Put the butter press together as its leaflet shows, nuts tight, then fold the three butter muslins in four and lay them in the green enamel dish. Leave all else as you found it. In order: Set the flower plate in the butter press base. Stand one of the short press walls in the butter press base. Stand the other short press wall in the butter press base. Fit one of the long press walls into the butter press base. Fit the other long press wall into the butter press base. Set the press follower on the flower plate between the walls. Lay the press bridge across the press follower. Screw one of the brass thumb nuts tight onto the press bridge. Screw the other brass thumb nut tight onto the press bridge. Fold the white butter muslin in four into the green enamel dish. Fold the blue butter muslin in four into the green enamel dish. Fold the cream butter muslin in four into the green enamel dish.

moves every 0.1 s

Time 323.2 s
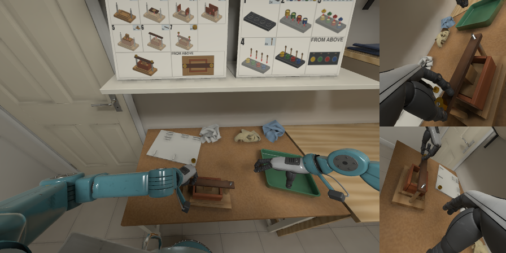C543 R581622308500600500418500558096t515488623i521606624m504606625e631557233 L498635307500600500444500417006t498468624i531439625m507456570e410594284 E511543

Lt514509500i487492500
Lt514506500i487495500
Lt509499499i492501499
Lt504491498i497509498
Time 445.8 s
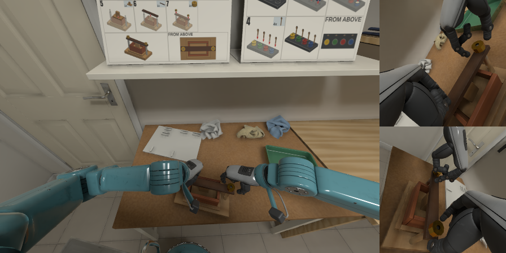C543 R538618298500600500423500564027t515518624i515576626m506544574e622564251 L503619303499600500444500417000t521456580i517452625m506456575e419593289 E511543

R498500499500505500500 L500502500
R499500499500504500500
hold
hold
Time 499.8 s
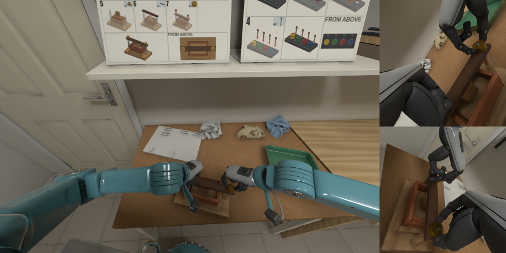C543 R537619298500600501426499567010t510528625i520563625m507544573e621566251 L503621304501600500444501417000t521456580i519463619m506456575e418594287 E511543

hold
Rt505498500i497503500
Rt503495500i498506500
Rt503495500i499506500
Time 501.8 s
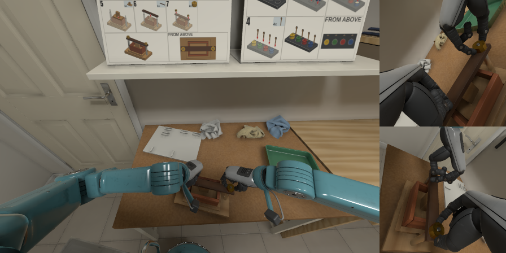C543 R537619298500600501425499567010t507529624i519563625m507544573e621566251 L503621304501600500444501417000t521456580i519463619m506456575e418594287 E511543

Rt510497500i496502500
Rt507495500i498505500
Rt506493500i498507500
Rt501496500i501505500
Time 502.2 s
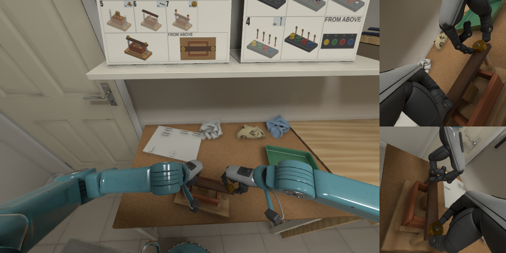C543 R537619298500600500426499567017t516524625i515567625m507544573e621566251 L503621304501600500444501417000t521456580i519463619m506456575e418594288 E511543

Rt492499500i507502500
Rt485504500i514497500
Rt483508500i516493500
Rt489509500i511492500
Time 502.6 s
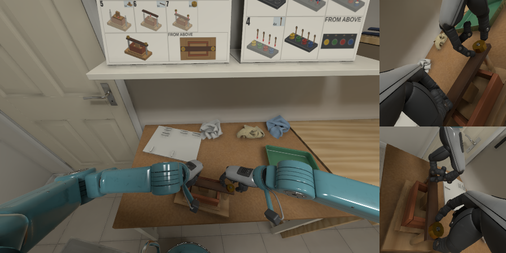C543 R537619298500600500426500567015t502525625i528566625m507544573e621566251 L503621304501600500444501417000t521456580i519463619m506456575e418594287 E511543

Rt498510500i502491499
Rt507512500i495489498
Rt510512499i493488497
Rt510506500i495492498
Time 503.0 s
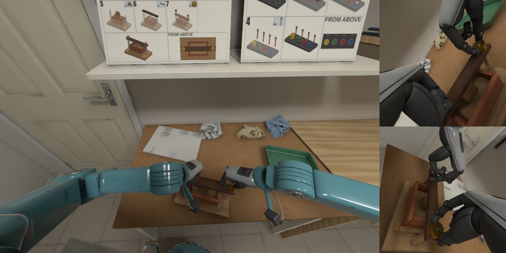C543 R537619298500600500426499567001t501535625i530558625m507544573e621566251 L503621304501600500444501417000t521456580i519463619m506456575e418594287 E511543

R500501500i495493497
Rt510505499i493493497
Rt511505498
Rt513505498i492494497 Li499495503
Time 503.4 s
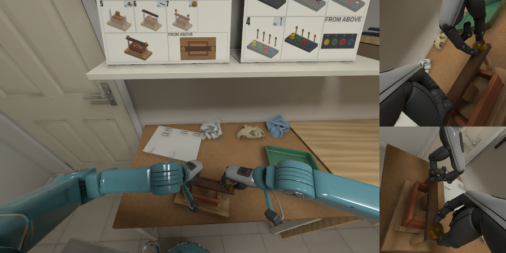C543 R537619298500600501426499567003t502534624i526560625m507544573e621566251 L503621304501600500444501417000t521456580i519463619m506456575e418594287 E511543

Rt514505498i492493497
Rt515505499i493493497
Rt515506499i495491497
Rt512507498i498493498 Li498493504
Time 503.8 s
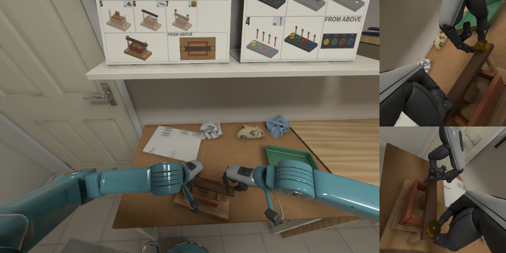C543 R538620298500600501426500567005t510532624i517559624m507544573e621566251 L503621304501600500444501417000t521456580i520465618m506456575e418594287 E511543

Rt507504499i499497499 Li498492504
Rt506497500i499505501
Rt506491501i498512502
Rt506491501i498512501 Li498491505
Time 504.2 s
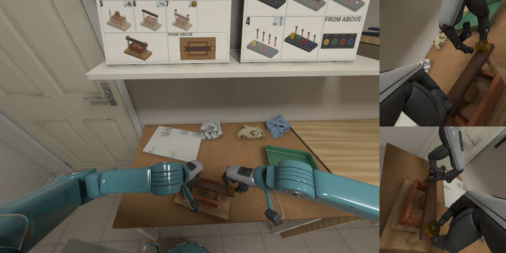C543 R538620298500600501426500567014t513525624i515565625m507544573e621566251 L503622304501600500444500417000t521456580i520465618m506456575e418594287 E511543

Rt505494500 Li498490505
Rt501498500i500503500
Ri501501500
Ri499500500 Li498490505
Ri499500500
Rt500501500i500501501m500500502 Li497489505
hold
Rt500499500i501502500 Li497489505
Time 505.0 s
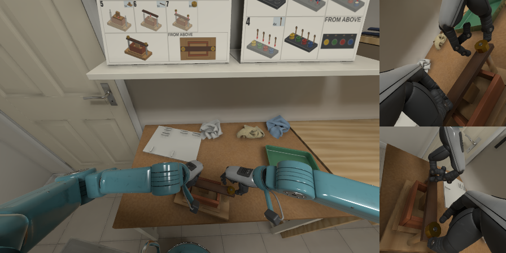C543 R537619298500600500426500567022t516521625i515572626m507544574e621566251 L503621304501600500444501417000t521456580i519464619m506456575e418594288 E511543

Li497489505
R500501501
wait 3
R500501501
R500502501
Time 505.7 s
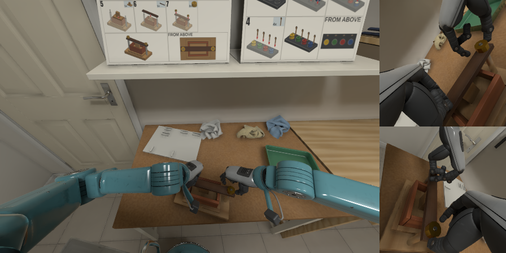C543 R537620298500600500426499567023t515520625i515573625m507544574e621566251 L503621304501600500444501417000t521456580i519463618m506456575e418594288 E511543

hold
R499501500
hold
R500501500
R500501501
R500501501 Li498490505
hold
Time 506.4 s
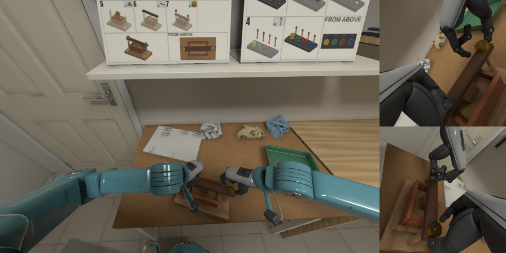C543 R537620298500600501426499567023t515520625i515573625m507544574e621566251 L503621304501600500444501417000t521456580i519463618m506456575e418594287 E511543

R500501500
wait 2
R499501501
Li498491505
hold
R500499501
Rt500501499
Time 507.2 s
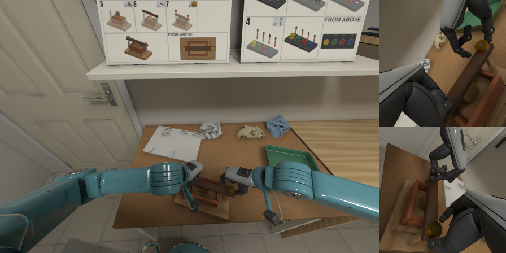C543 R537620298500600500426500567024t515520625i515573625m507544574e621567251 L503621304501600500444501417000t521456580i519464619m506456575e418594288 E511543

R500498501 Li498490505
R500498500 Li497489505
R500498500
Li497488505
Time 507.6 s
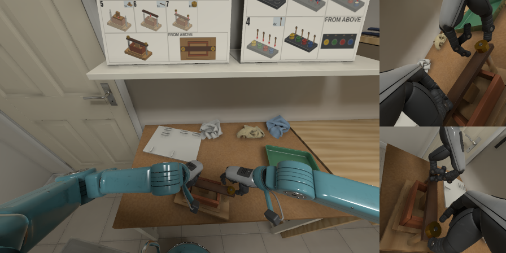C543 R537620298500600500426499567023t515521624i515573625m507544574e621566251 L503621304501600500444501417000t521456580i519464619m506456575e418594288 E511543

R500499501 Li497488505
Li497487505
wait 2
Rt500502500i500497500 Li497488506
Rt500504500i500496500
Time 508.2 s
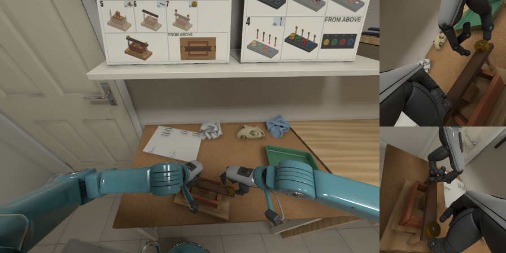C543 R537619298500600500426500567022t515521624i515572625m507544574e621566251 L503622304501600500444500417000t521456580i519463618m506456575e418594287 E511543

Ri500496500 L497512499i497489506
Ri500496500 Li497490506
Rt500498500i500496500 Li498490505
Ri500496500 Li498490505
